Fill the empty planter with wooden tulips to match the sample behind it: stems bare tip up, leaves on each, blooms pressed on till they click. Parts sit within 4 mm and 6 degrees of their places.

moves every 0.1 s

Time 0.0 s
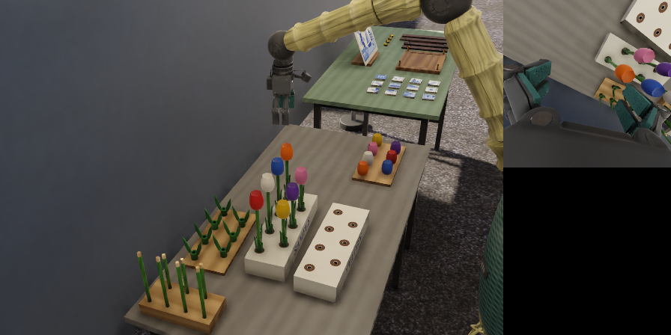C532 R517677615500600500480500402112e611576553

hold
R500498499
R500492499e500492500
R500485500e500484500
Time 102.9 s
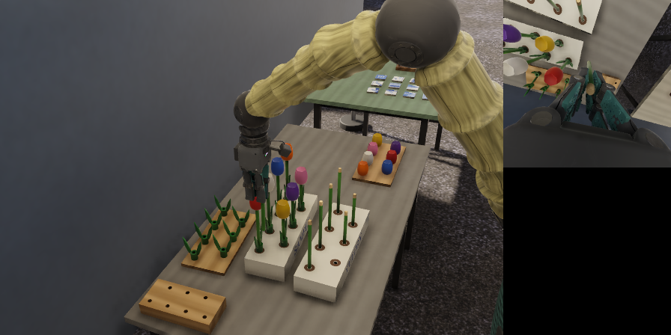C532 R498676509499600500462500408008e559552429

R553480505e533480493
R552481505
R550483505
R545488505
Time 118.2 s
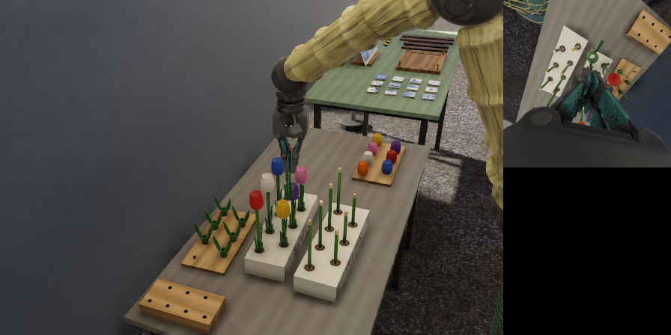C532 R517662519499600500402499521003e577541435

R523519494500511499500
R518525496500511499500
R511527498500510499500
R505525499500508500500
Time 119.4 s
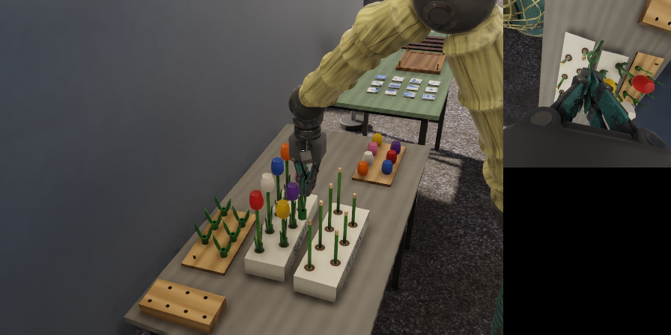C532 R527678516500600500409500542003e571543436

hold
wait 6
R502500500
R504501501
R506501501
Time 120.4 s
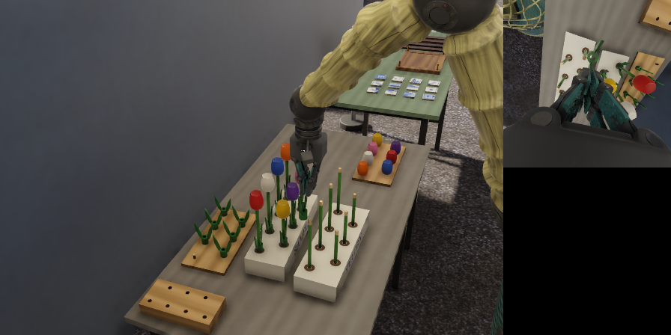C532 R528679517500600500409500542003e572543436

R506501501
R505501501
R505501501
R505501501
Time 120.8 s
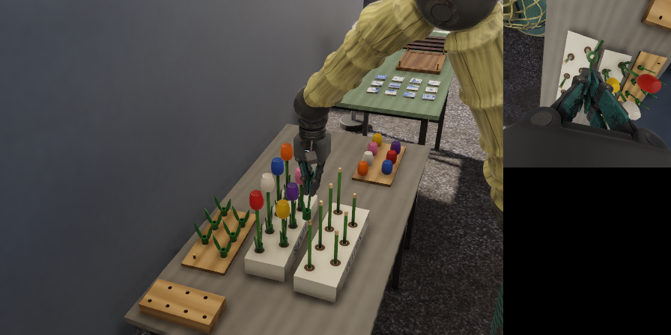C532 R530679517500600500409500542003e573543437

R506502501500501500500
R504503500
R502505500
R501506500
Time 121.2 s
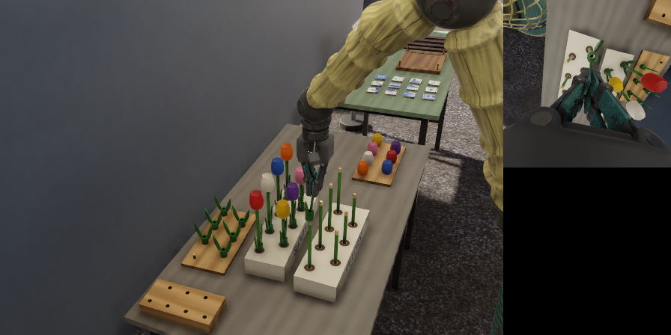C532 R532681517500600500409500542003e572542438

R500506500
R500505500
R500504499
hold
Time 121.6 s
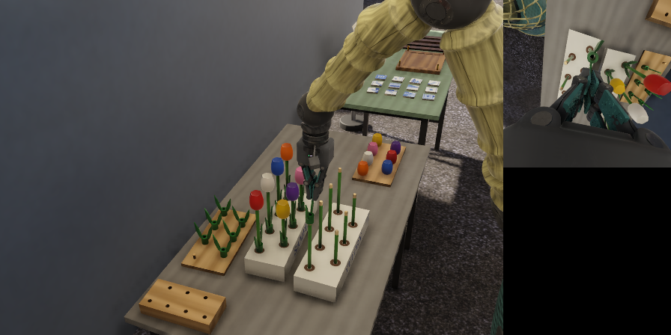C532 R532683517500600500409500542003e571543439

hold
hold
R500506500
R500515500
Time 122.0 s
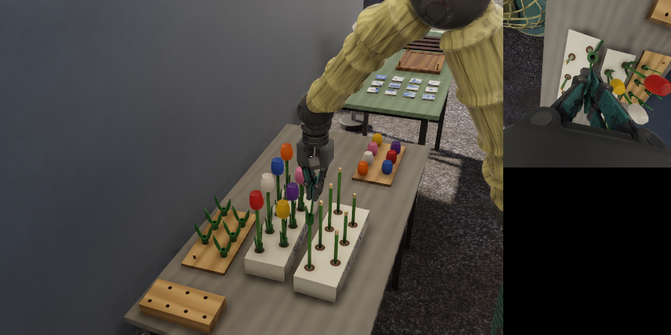C532 R532684517500600500409500542003e571543440

R500524500
R500531500e482509517
R501534500e481510521
R500534499
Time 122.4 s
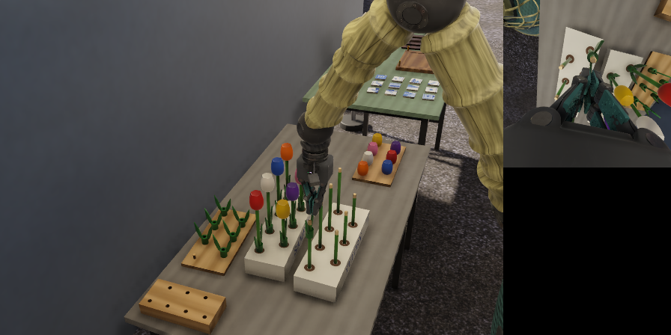C532 R532697518500600500409500542003e564547448

R501533499
R501533500
R500533500
R500532500
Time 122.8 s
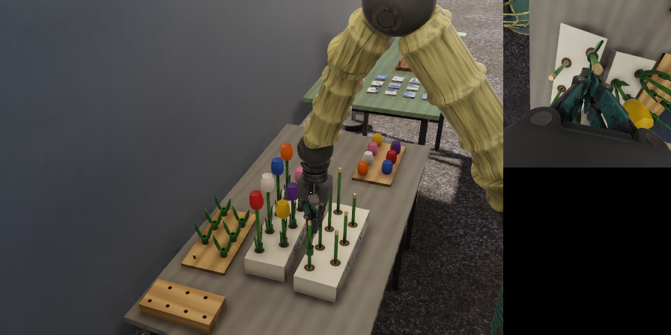C532 R532712518500600500409500542003e557552460

R500527500
R501521500
R501514499
R500508499
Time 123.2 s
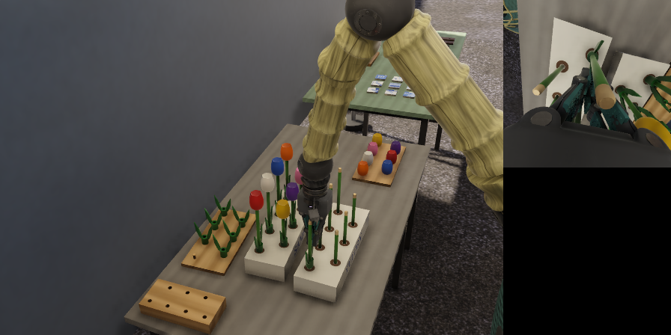C532 R532722518500600500409500542003e553556469

R500504499
hold
hold
hold
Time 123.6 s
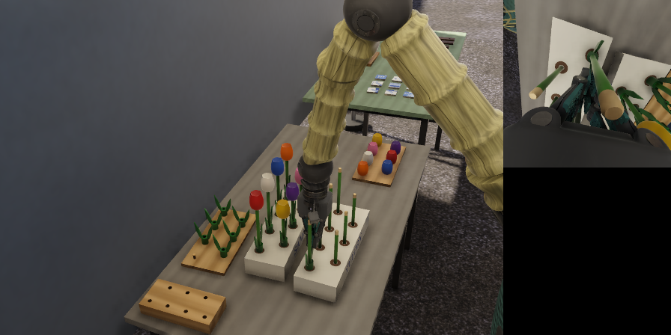C532 R532723518500600500409500542003e552556470

R500499500500500500513
hold
hold
hold
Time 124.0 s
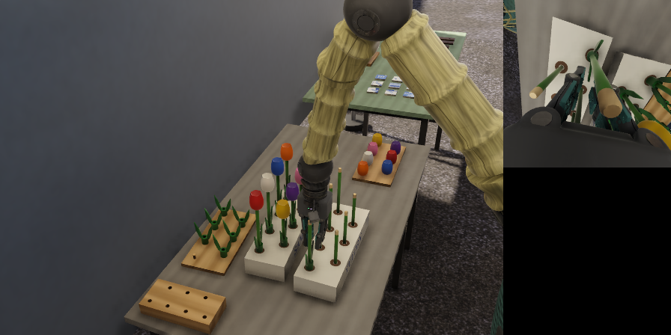C532 R532723518500600500409500542019e552556470

hold
R500500499
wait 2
R500492500
R500483500
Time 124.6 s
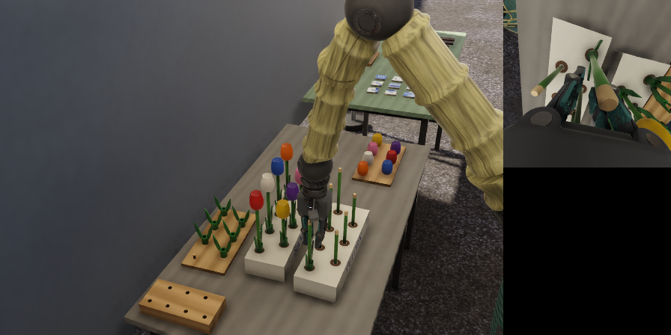C532 R531721518500600500409500542019e553556469

R500473499
R501466499
R500457499500497500500
R499450500500492499500
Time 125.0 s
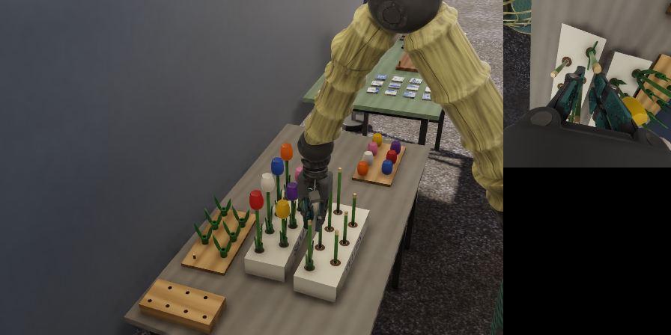C532 R531704517500600500408500539019e560549457

R497447501500487499500
R495447501500484500500
R491448503500482500500
R486449505500481500500
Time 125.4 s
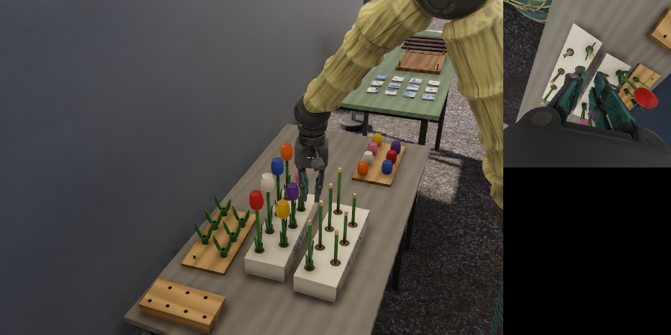C532 R529681519500600501401500516019e574541446

R477453507500481499500e517492493
R469460509500482499500e507496501
R460472512499482500500e496501514
R453485515499481500500e487505524
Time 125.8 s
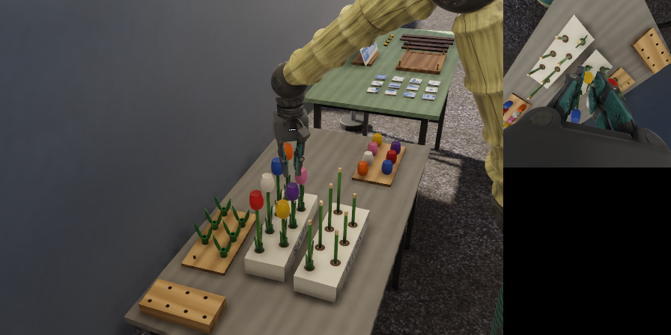C532 R515666523500600500401500488019e578539446

R450500517500481500500
R450510516500482500500
R451518514500482501500
R453523514500481501500
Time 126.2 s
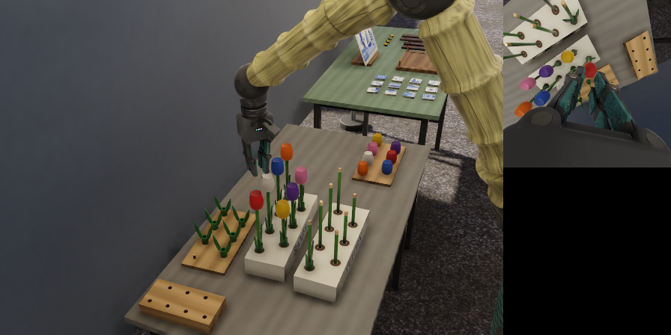C532 R493671530501600500408501461019e567545459

R455527515500481501500
R456529514500482501500
R458532513500482501500
R460535512500482501500
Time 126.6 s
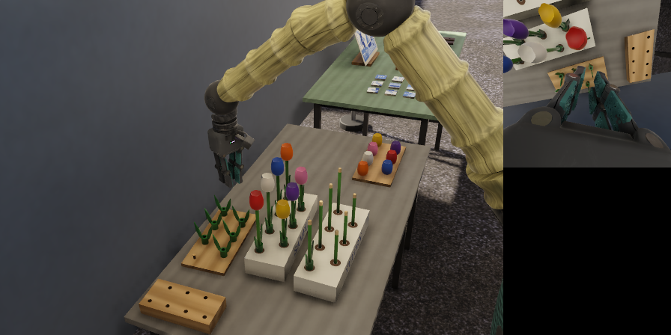C532 R475683536501600500422501438019e554556474

R465540511500482501500
R471544509500481501500
R477548506500481502500
R483551505500482502500
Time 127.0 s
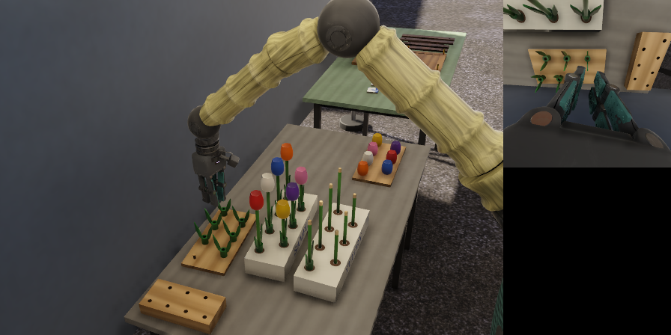C532 R463702540501600500442500419019e543569487

R489552503500482501500
R493551502500483501500
R496543501500486501500
R499533500500489501500
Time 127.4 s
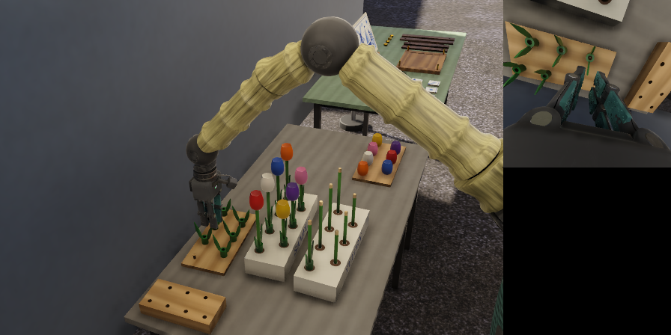C532 R460721541501600500461500408019e536582496

R500522499
R501514498
hold
R501501500
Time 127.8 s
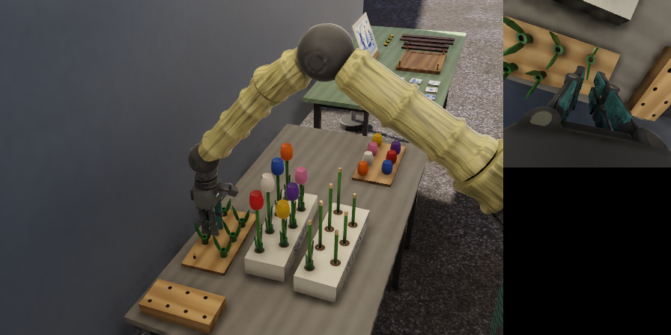C532 R460728541500600500465500406019e534586498

hold
hold
hold
R497504500
R495508501
